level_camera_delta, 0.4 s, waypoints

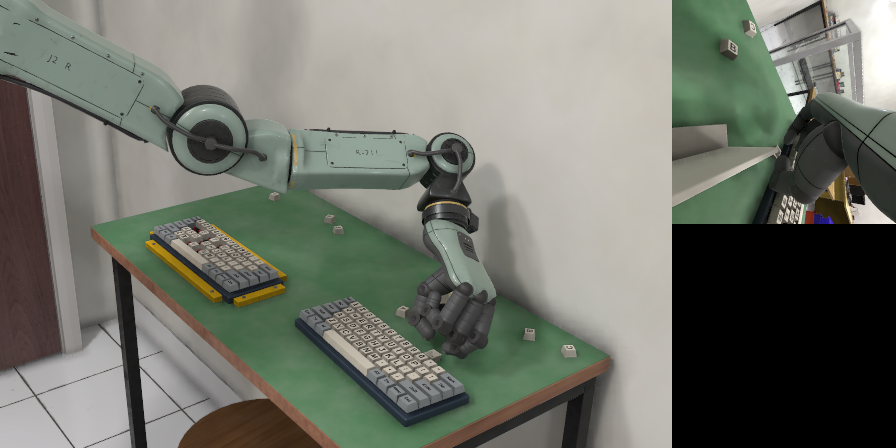R 136 630 1014, -46 84 -30, 56 1 -83, 11, tips 22 36 128, 23 78 131, 8 53 90, -13 48 80. Base. Camera 650, 0 41 91, 100 -1 0

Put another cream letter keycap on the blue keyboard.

R498515496t500501500i500500500m500499500r500501500 B500500500
